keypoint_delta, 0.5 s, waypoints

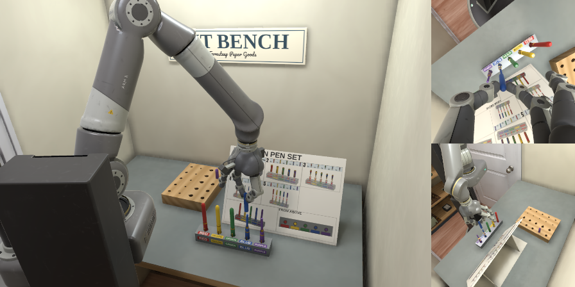R 57 651 905, -4 100 6, -55 -7 83, 9, tips 0 -18 175, 30 95 176, 0 15 178, -30 95 176. Base. Camera 875, -3 45 89, 100 6 0

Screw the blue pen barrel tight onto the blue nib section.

R501536500494500507504501492t500509496i500500500m500486494r500500500 B500500500
